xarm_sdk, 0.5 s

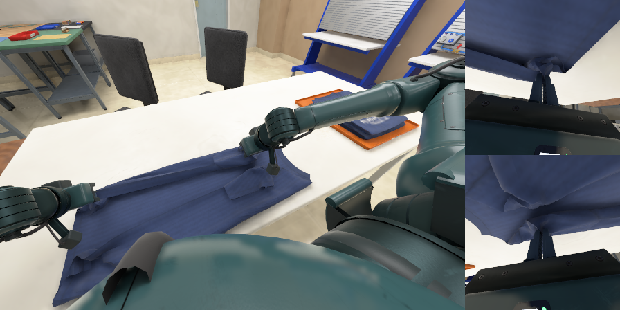R 415 -250 54, 51 0 -86, 1 100 0, 4. L 463 233 41, 61 1 -79, 0 100 1, 4. Base. Camera 102 -34 431, 62 -30 -72, -43 -90 0
right.set_servo_cartesian([414.7, -249.8, 53.5, -179.9, 30.7, 179.7])
right.set_gripper_position(35)
left.set_servo_cartesian([463.4, 233.4, 41.0, 179.6, 37.6, 180.0])
left.set_gripper_position(33)
base.move(0.0, 0.0, 0.0)

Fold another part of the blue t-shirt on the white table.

right.set_servo_cartesian([409.1, -250.5, 42.2, -180.3, 31.6, 179.5])
right.set_gripper_position(0)
left.set_servo_cartesian([461.0, 234.2, 33.4, 179.6, 38.5, 180.1])
left.set_gripper_position(0)
base.move(0.1, 0.0, 0.0)
